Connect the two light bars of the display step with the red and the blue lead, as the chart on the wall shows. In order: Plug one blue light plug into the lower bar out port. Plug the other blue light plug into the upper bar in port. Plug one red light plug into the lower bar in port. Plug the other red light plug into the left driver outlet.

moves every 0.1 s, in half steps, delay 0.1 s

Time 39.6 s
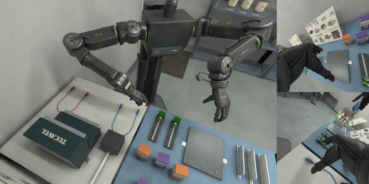C550 R511667377504599513595500469081t513489603i520589604m505590605r492534556l482533550e427602414 L588627338500600500476500597081t513510603i518411604m503410605r489410602l476412586e640569410

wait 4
R502498504
hold
hold
hold
R502514501t500503501i500495501m500497500
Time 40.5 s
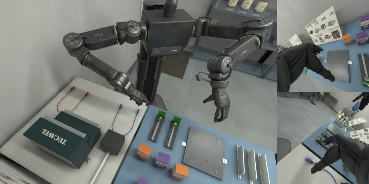C550 R511667377504599513595500469081t513489603i520589604m505590605r492534556l482533550e426602414 L588627338500600500476500597081t513510603i518411604m503410605r489410602l476412586e640569410

R502528501t500508501i500489501m500492500
R502540501t500512501i500486501m500488500
R503542502500500500500t500511500i500488500m500488500
R500542503t500511500i500489500m500488500
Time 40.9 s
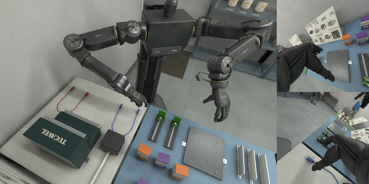C550 R511671377504599513595500469071t513497605i520578606m505582605r492534556l482533550e427604413 L588627338500600500476500597081t513510603i518411604m503410605r489410602l476412586e640569410

R500542503t500512500i500489500m500488500
R500542503t500514500i500489500m500488500
R503542502500500500500t500512500i500495500m500488500
R502542501t500509500i500494500m500495500
